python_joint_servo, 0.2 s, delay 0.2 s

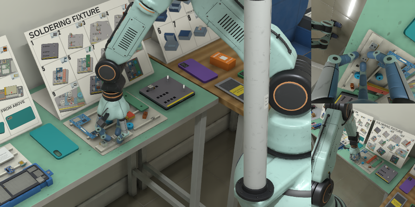R joints -28 38 107 -7 29 35, 403 234 828, -1 0 -100, 100 -1 -1, 24, tips 0 -21 146, 17 10 147, -17 10 146. Torso joints 280. Base. Camera -574 972 1841, 59 -55 -59, -68 -74 1
arm.servo_j([-0.496, 0.665, 1.862, -0.123, 0.509, 0.610])
arm.gripper.move(0.024)
arm.move_thumb(0.000, -0.021, 0.146)
arm.move_index(0.017, 0.010, 0.147)
arm.move_middle(-0.017, 0.010, 0.146)
torso.move(0.280)
base.move(0.000, 0.000, 0.000)

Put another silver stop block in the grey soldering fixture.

arm.servo_j([-0.496, 0.668, 1.861, -0.123, 0.505, 0.610])
arm.gripper.move(0.015)
arm.move_thumb(0.000, -0.016, 0.146)
arm.move_index(0.012, 0.008, 0.147)
arm.move_middle(-0.013, 0.008, 0.146)
